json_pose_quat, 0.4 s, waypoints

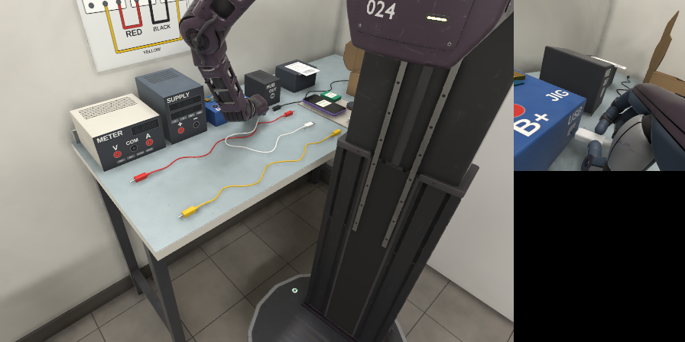R -200 -508 801, -39 -44 -81, -92 10 39, 3, tips 15 27 91, 16 48 92, 5 37 54, -8 34 49, -18 34 44. Base. Camera 528 128 1322, -60 -50 -62, -65 76 2
{"arm": {"position": [-0.200, -0.508, 0.801], "rotation": [0.309, 0.672, -0.673, 0.019], "gripper": 0.003, "thumb": [0.015, 0.027, 0.091], "index": [0.016, 0.048, 0.092], "middle": [0.005, 0.037, 0.054], "ring": [-0.008, 0.034, 0.049], "little": [-0.018, 0.034, 0.044]}, "base": [0.000, 0.000, 0.000]}

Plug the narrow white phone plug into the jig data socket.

{"arm": {"position": [-0.189, -0.500, 0.793], "rotation": [0.261, 0.606, -0.747, 0.079], "gripper": 0.000, "thumb": [0.016, 0.031, 0.089], "index": [0.016, 0.045, 0.089], "little": [-0.018, 0.034, 0.045]}}
